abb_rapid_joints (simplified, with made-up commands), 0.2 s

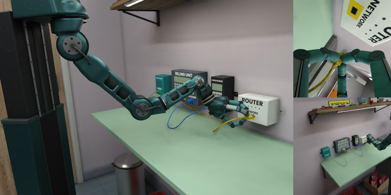R joints -26 36 78 -21 -86 36, 709 166 122, 94 -22 -27, 26 -7 96, 8, tips 0 -15 136, 6 3 135, -13 8 137. Torso joints 661. Base. Camera 506 -772 420, -21 95 -22, 98 20 -6
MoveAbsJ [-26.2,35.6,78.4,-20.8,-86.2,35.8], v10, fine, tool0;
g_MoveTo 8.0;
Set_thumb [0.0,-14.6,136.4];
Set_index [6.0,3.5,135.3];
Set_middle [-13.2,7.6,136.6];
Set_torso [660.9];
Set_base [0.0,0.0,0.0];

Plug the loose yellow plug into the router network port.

MoveAbsJ [-28.1,34.0,78.7,-26.6,-84.7,30.5], v150, fine, tool0;
g_MoveTo 0.0;
Set_thumb [0.0,-5.6,128.4];
Set_index [5.5,3.1,135.2];
Set_middle [-2.2,-2.4,125.7];
